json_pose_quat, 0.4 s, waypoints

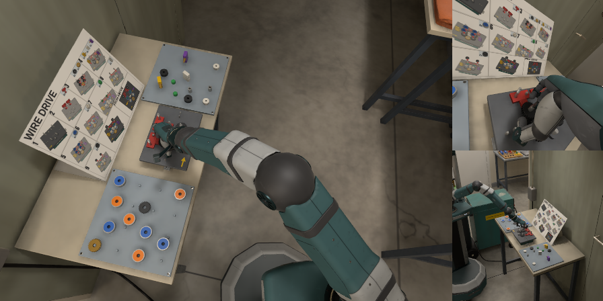R 536 501 940, -10 22 -97, 90 45 1, 29, tips 16 16 107, 16 78 107, 6 43 74. Base. Camera 138 330 1827, 39 -5 -92, -2 -100 5
{"arm": {"position": [0.536, 0.501, 0.940], "rotation": [0.102, -0.522, -0.844, -0.069], "gripper": 0.029, "thumb": [0.016, 0.016, 0.107], "index": [0.016, 0.078, 0.107], "middle": [0.006, 0.043, 0.074]}, "base": [0.000, 0.000, 0.000]}

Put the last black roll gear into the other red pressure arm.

{"arm": {"position": [0.386, 0.526, 0.927], "rotation": [0.127, -0.456, -0.878, -0.068], "gripper": 0.030}}
